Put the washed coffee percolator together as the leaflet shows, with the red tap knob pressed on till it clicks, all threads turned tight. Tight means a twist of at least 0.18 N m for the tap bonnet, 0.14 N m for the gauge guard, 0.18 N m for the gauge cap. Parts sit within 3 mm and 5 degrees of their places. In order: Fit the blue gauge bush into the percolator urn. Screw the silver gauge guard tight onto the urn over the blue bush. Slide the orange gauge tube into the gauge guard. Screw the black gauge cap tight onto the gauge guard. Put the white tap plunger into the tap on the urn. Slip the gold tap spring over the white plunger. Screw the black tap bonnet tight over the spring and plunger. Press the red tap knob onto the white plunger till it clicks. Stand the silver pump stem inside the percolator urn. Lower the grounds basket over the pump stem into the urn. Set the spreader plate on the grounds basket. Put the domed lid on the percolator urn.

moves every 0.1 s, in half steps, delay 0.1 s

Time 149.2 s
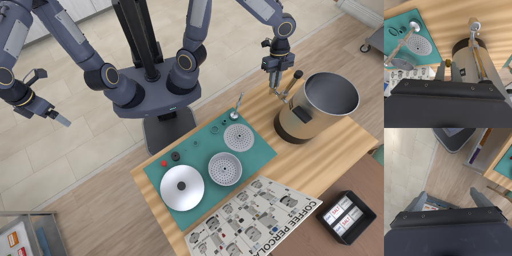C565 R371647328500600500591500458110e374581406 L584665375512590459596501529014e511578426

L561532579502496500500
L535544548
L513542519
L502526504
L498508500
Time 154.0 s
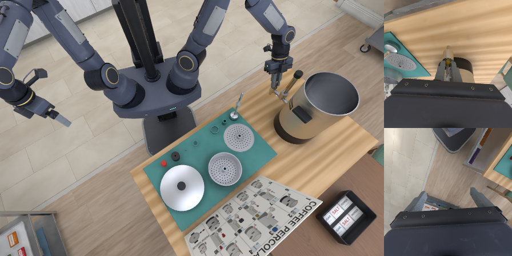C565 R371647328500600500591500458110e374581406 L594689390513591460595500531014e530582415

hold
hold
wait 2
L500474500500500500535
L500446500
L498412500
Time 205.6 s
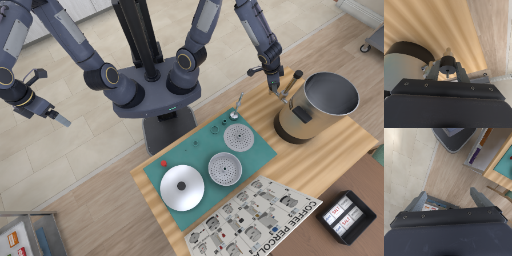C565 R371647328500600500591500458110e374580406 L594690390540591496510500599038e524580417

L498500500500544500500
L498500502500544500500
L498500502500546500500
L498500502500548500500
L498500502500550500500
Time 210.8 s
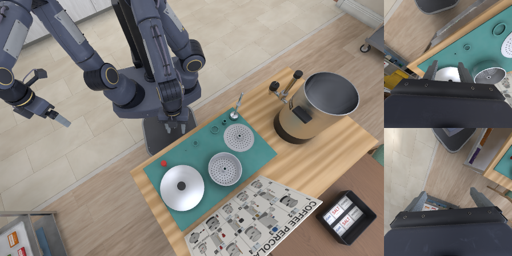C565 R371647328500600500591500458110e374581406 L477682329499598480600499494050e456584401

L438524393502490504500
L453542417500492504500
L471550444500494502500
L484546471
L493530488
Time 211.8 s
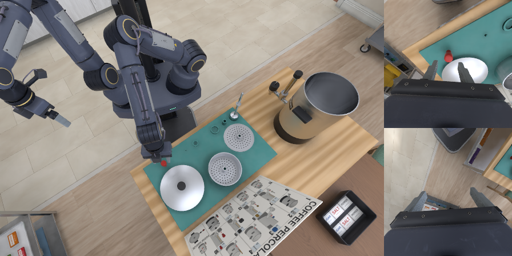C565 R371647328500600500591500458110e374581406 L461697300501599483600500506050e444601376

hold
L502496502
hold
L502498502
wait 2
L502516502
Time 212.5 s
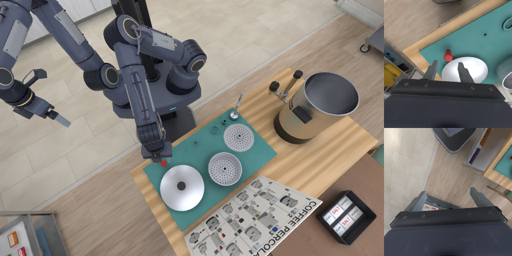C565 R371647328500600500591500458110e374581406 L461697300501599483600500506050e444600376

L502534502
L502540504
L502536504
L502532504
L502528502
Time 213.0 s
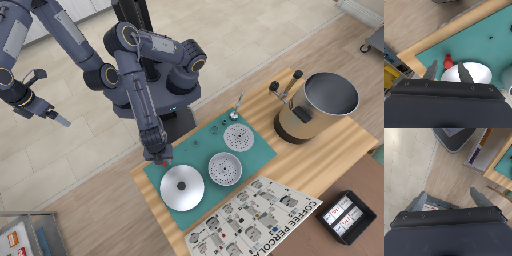C565 R371647328500600500591500458110e374581406 L461706300501599483600500506050e443603373

L502516502
L500504502
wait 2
L502498502498500500460
L502498502498500500460
L500498502500500500460
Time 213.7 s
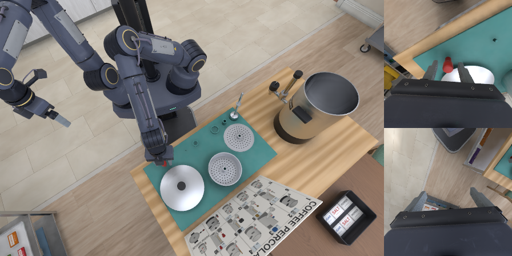C565 R371647328500600500591500458110e374581406 L461709300501598483600500506050e443605371

hold
L502498502500500500460
L502498502500500500470
hold
hold
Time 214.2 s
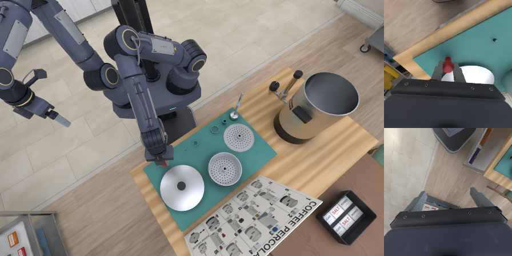C565 R371647328500600500591500458110e374581406 L461709300501599483600500506024e443605371

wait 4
L502476502
L502446502
L504414508
L517394519500498500500
L545410551500494500500
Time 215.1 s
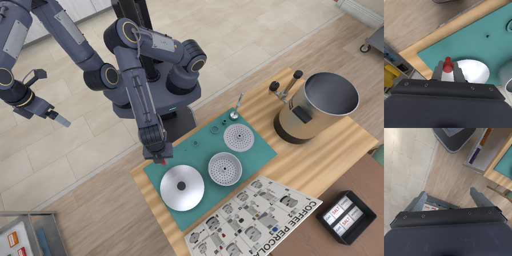C565 R371647328500600500591500458110e374581406 L461698301501598483600500506024e444600376

L575436582500490500500
L590462599500488500500
L592474603502488498500
L594478607502488498500
L594480605500486500500
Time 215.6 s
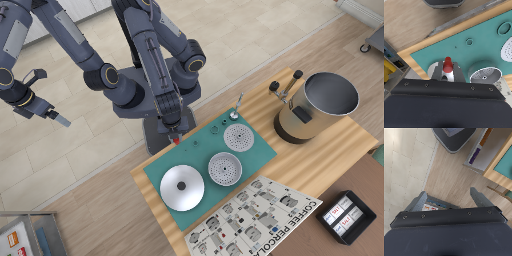C565 R371647328500600500591500458110e374580406 L480682321502598482599500514024e454586396

L600480604500486500500
L604478600502486498500e536482564
L606478594502488498500e525490551
L607478590502488498500e520494537
L613478586502486498500e521494521
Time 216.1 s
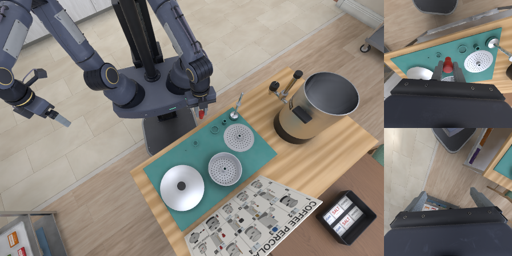C565 R371647328500600500591500458110e374580406 L507675348504598482597501526024e466579414

L619478581502486498500e526494504
L620478571502486498500e535490490
L626476569502486498500e549486483
L628476563502486498500e563486480
L632478558502486498500e577488483
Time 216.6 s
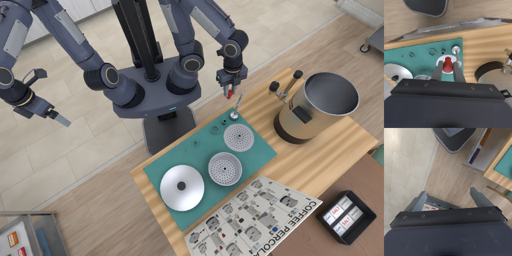C565 R371647328500600500591500458110e374581406 L538669368505598483593502538024e476576416

L635478554502488496500e587490489
L633476550500488496500e592494497
L633476550500486498500e596502504
L629480549500486498500e599510510
L619502543500488498500
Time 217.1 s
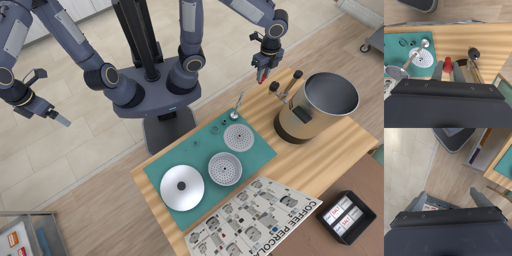C565 R371647328500600500591500458110e374580406 L573663382508598484587501549024e501575414

L600524536500490498500
L559540523
L525540511
L506524502
hold
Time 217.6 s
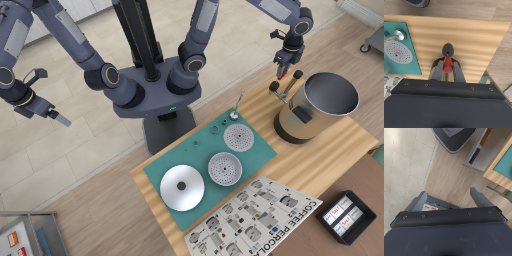C565 R371646328500600500591500458110e374580406 L594670390509598485584501554024e521579418

hold
L498498500
hold
L498502500
L498504500
L496504500
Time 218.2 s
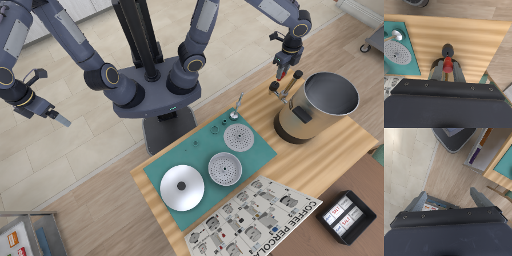C565 R371647328500600500591500458110e374580406 L594671390509598485584500554024e521579419

L496504502
L498506502
L498508500
L498510500
L498510500
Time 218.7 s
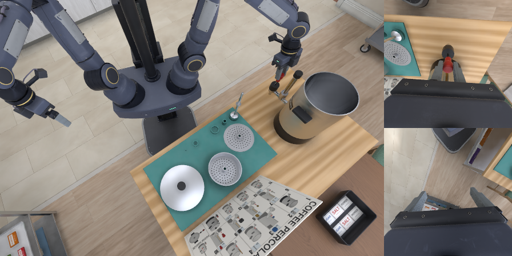C565 R371647328500600500591500458110e374580406 L594673390509598485584501554024e522579419

L500510500
L500508500
L498508502
L498510502
L500512500
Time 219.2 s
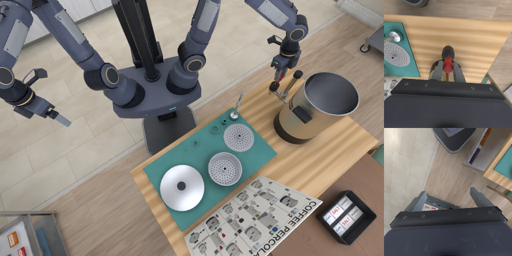C565 R371647328500600500591500458110e374580406 L594676390509598485584500554024e523580419

L500510500
L498508500
L498508500
L500508500
L500508500
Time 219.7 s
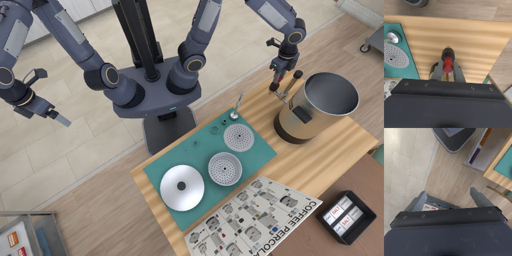C565 R371647328500600500591500458110e374580406 L594679390509598485584501554024e525581419

L500514500
L500516500
L500518500
L500516500
hold
hold
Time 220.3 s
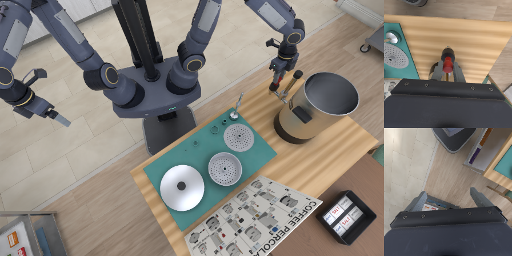C565 R371647329500600500591500458110e374580406 L594679390510598485584500554024e525581419

L500512500
L500508500
L500502500
L500498500
L500496500
L500494500
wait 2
L498498500
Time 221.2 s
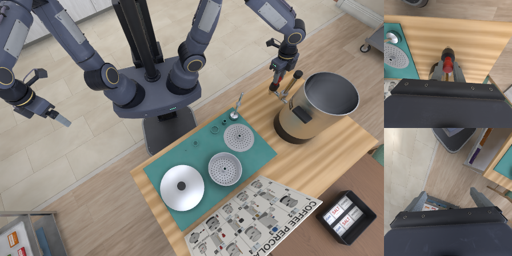C565 R371646328500600500591500458110e374581406 L594679390509598485584500554024e525581419

hold
hold
hold
L498498500500500500512
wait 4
L500500502
hold
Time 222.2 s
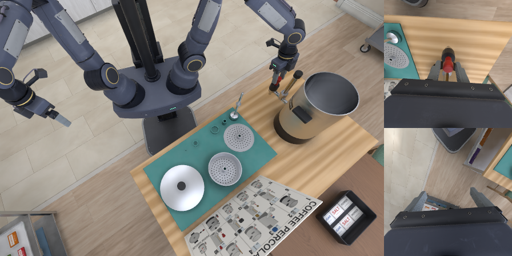C565 R371647328500600500591500458110e374580406 L594679390510598485584500554036e525580419

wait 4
L496500500
hold
L498500500
hold
hold
hold
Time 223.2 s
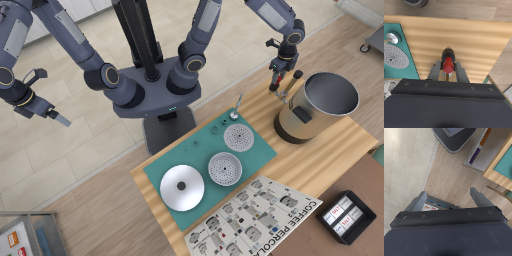C565 R371647328500600500591500458110e374580406 L594679390509598485584500554036e525581419

R498492500e500492500 L498490500e500492500
R498476500e500478500 L498476500e500478500
R498462500e500464500 L500460500e498464500
R500454502e500458500 L500454502e498458500
R500458502e500458500 L500456502e500458500
R500466500e500460500 L500466500e504462500
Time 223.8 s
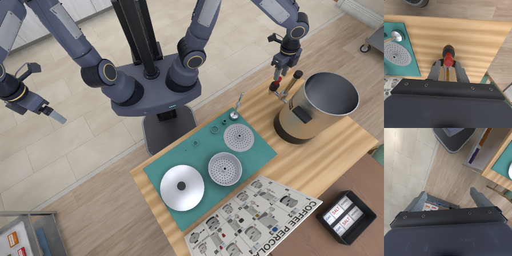C565 R371639328500600500591500458110e374574406 L594672390509598485584500554036e524574419

R498482500e500476498 L498482500e504478500
L498496500
hold
hold
hold
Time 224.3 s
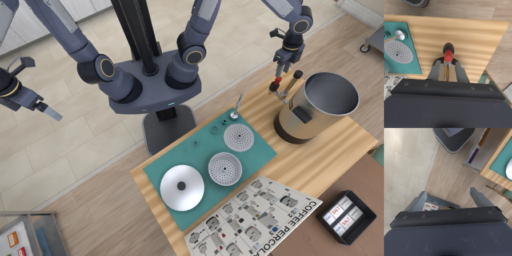C565 R371635328500600500591500458110e374569406 L594667390509598485584500554036e525569419

L498478500500500500493
L498454500
L490428495498506498500
L473414486496516498500
L442430465488536497500
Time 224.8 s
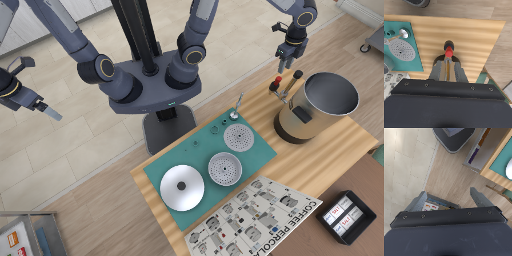C565 R371635328500600500591500458110e374569406 L593658389510598484585500553029e519567418

L413462447482556495500
L396486438478566495500e429488492
L392500436478568497500
L390506436478570499500
L394506440476568501500
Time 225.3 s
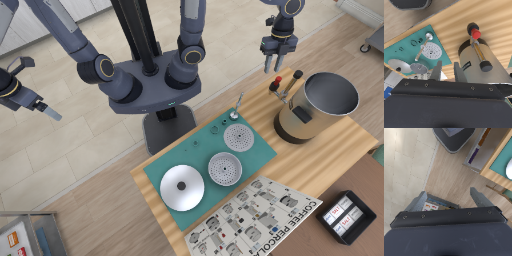C565 R371635328500600500591500458110e374569406 L570649376501594466600501506029e501563416

L403506446478560505500
L421508459484548505500
L448518473490532503500e510500503
L473526486494518502500e516500497
L492518496
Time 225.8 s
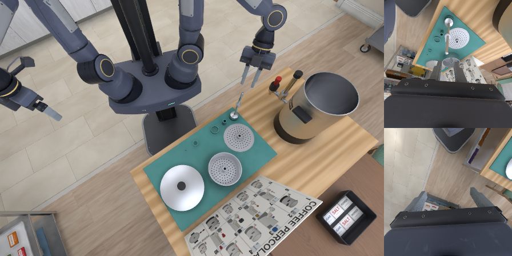C565 R371635328500600500591500458110e374569406 L548651363480587456591500458029e498563421

hold
hold
L498518502
L498536502
L500542500
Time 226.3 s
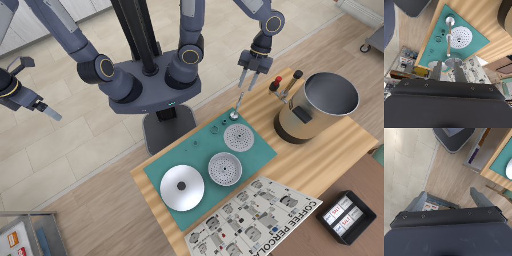C565 R371635328500600500591500458110e374569406 L546655362478587455590500456029e501563420

L502538500
L500534502
L500530502
L500518500
hold
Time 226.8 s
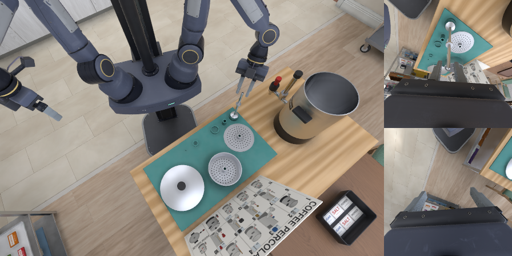C565 R371635328500600500591500458110e374569406 L546665362478587455590500456029e509564420

hold
hold
L498498502500500500471
hold
hold
L500500500
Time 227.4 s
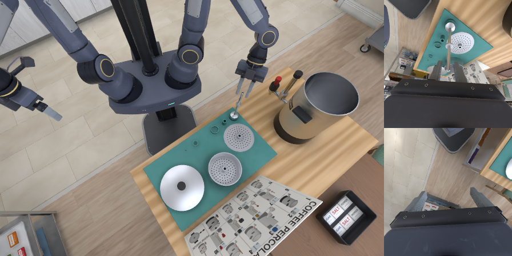C565 R371635328500600500591500458110e374569406 L546666362478587455590500456029e509564420

hold
hold
hold
hold
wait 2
L500480502
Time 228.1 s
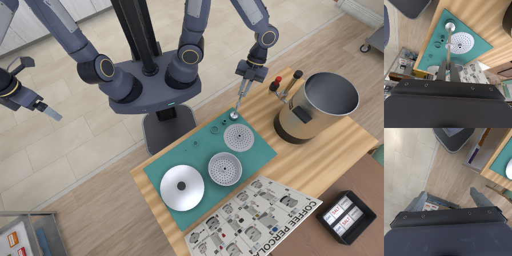C565 R371635328500600500591500458110e374569406 L546666362478587455590500456009e509564420

L498458502
L498432500
L502410500
L514390497498494500500e444496497
L528378494498486500500e455498493
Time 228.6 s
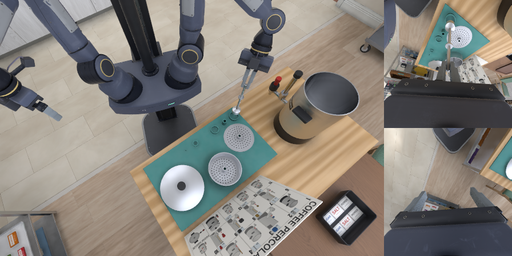C565 R371635328500600500591500458110e374569406 L547649362478587455590500456009e500563421

L547378489500476500500e480498493
L565382486500468500500e504500492
L575386486498462500500e518500491
L577388485498462500500e529500490
L577386485498462500500e542500492
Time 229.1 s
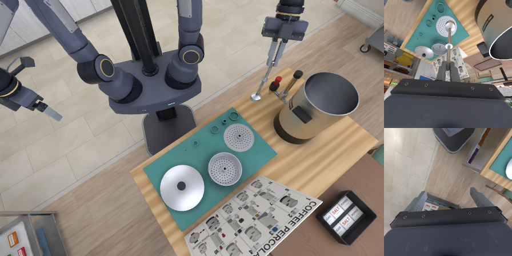C565 R371635328500600500591500458110e374569406 L562617359491587451598500482009e495563419

L581386483498460500500e554504493
L591400483500454500500
L607416480500446500500
L623456479498440498500
L637492478496432498500
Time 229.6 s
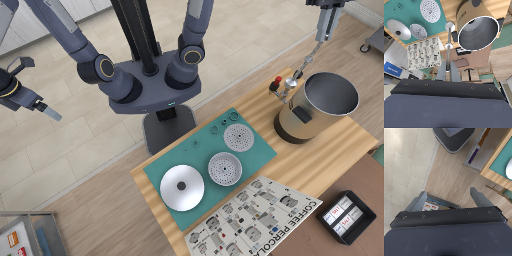C565 R371635328500600500591500458110e374569406 L587590354512587453597500525009e513565418

L633532478496434498500
L619562479498440498500
L593590483500452498500
L565614488500466498500
L534626496500482500500
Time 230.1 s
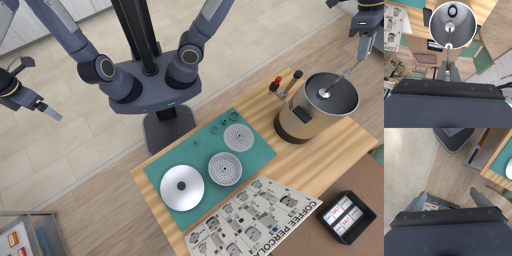C565 R371635328500600500591500458110e374569406 L616602350534587464573500569009e537574417

L512632499500492500500
L500630502e507504512
L496616502
L496590502
L496556500
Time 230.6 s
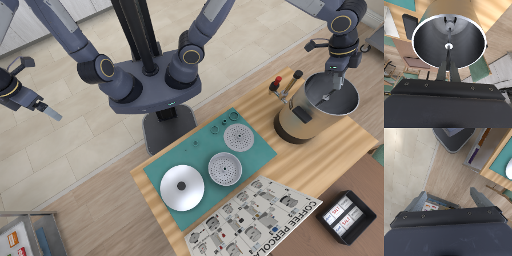C565 R371635328500600500591500458110e374569406 L621638349538586467566500575009e539576418

L496526502
hold
L498498502
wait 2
L498500502
L498502502
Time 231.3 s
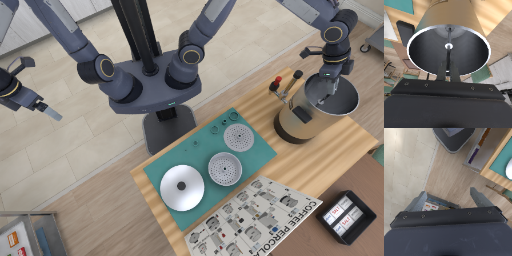C565 R371635328500600500591500458110e374569406 L621644349538587467566500575009e541577418

L498506502
L498508500
L498508500
L498508502
L498508502
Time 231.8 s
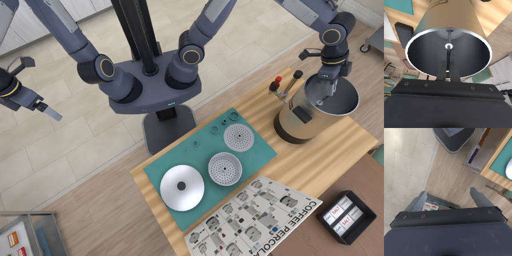C565 R371635328500600500591500458110e374569406 L621646349538587467566500575009e541577418

L498508502
L498508500
L498508500
L498510500
L498510502
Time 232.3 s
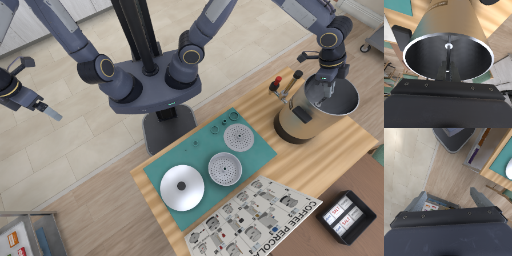C565 R371635328500600500591500458110e374569406 L621648349538587467566500575009e542578418

L498508502
L498508502
L498508500
L498508500
hold
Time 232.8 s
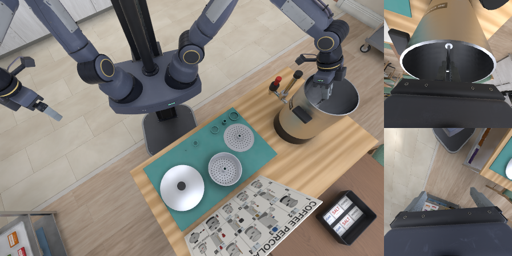C565 R371635328500600500591500458110e374569406 L621652349538587467566500575009e542578418

hold
L498498502
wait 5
L498498500500500500511
hold
hold
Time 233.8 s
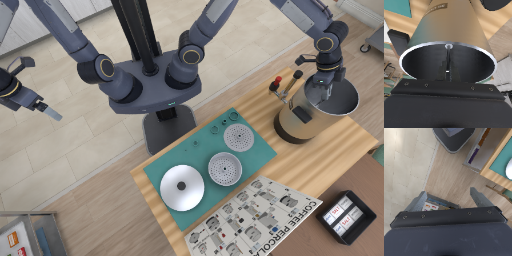C565 R371635328500600500591500458110e374569406 L621652349538587467566500575009e543578418

hold
hold
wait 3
L498476502500500500519
L498452500
L492422496
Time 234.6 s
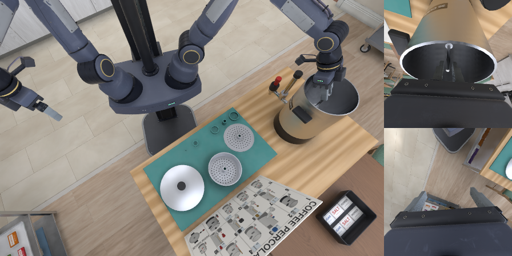C565 R371635328500600500591500458110e374569406 L621650349537587467566500575020e542578418

L477408489
L442440465502502504500
L407486443504500508500
L388510432506500508500
L388516434506500506500
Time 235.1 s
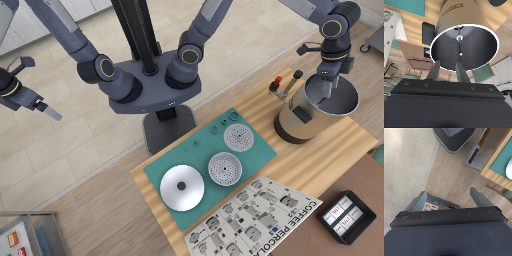C565 R371635328500600500591500458110e374569406 L609635341535588468566501575039e535573416

L386522433506500508500
L390528436506500508500e517508481
L392538436504502508500e527514474
L396548440504502508500
L400556442504500506500
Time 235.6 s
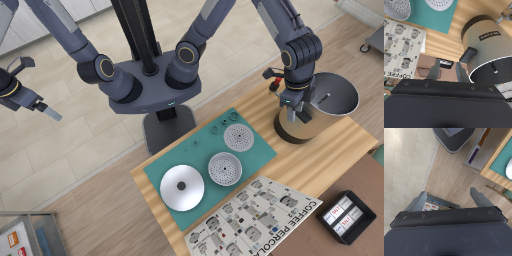C565 R371635328500600500591500458110e374569406 L579643323529592474567500575039e537574412

L400562442504500506500
L407568445504500506500
L409578447504500506500
L409580445504500508500e527544414
L409580447504500508500e519548411
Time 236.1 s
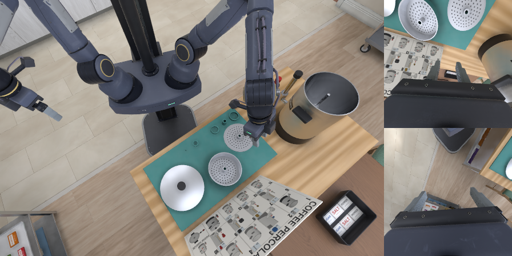C565 R371635328500600500591500458110e374569406 L553661308525594478567500575039e544581395

L413580451504500506500e507546409
L417582453504502504500e499548410
L440580465502502504500
L461578480
L479564491
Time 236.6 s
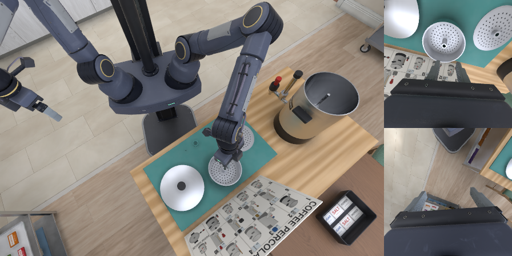C565 R371635328500600500591500458110e374569406 L532681295520596482567500574039e546594371

L492546498
L498522502
L500506502
hold
hold
